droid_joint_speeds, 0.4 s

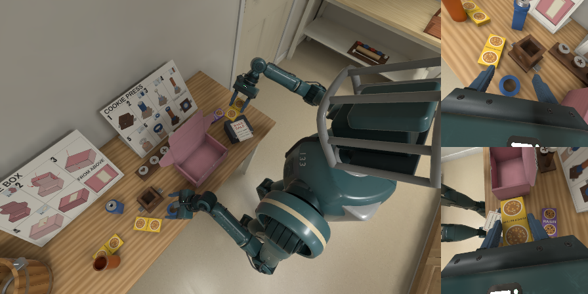R joints 41 37 -32 91 87 -91 -60, 484 -157 187, -4 64 -76, 100 6 0, 54. L joints -14 8 5 123 -21 -68 40, 410 373 77, 61 47 -64, 62 -79 1, 80. Torso joints 481. Base. Camera 163 395 1002, 26 -37 -89, -76 -65 5

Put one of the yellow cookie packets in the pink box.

[0.00, 0.00, 0.00, -0.01, 0.00, 0.00, -0.01, 0.55, 0.01, 0.00, -0.01, 0.00, -0.01, -0.01, 0.00, 0.27, 0.000, -0.069, 0.143, -0.078]
